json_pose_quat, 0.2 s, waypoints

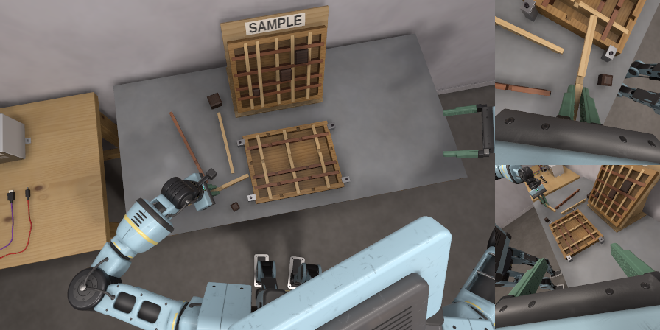R 531 -314 350, 5 82 -58, 100 -9 -3, 110. L 362 336 97, 18 -38 -91, -87 -49 3, 11. Base. Camera 231 212 1113, 22 2 -98, 7 -100 0
{"right": {"position": [0.531, -0.314, 0.350], "rotation": [0.321, -0.660, -0.594, -0.329], "gripper": 0.110}, "left": {"position": [0.362, 0.336, 0.097], "rotation": [0.119, 0.845, -0.491, 0.178], "gripper": 0.011}, "base": [0.000, 0.000, 0.000]}

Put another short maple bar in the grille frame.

{"left": {"position": [0.386, 0.287, 0.105], "rotation": [0.113, 0.888, -0.401, 0.193], "gripper": 0.000}}
